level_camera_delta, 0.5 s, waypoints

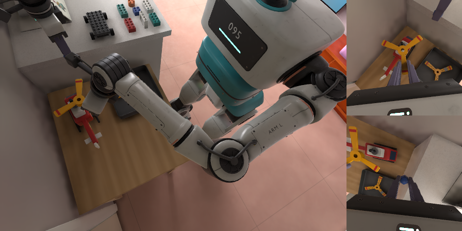R -313 530 448, 0 100 0, -63 0 77, 30. L -197 549 263, -41 90 12, 28 0 96, 20. Base. Camera 721, 12 91 40, 99 -13 0

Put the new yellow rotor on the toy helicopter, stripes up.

R500500500500500500470 L486500503500499500481 B500500500
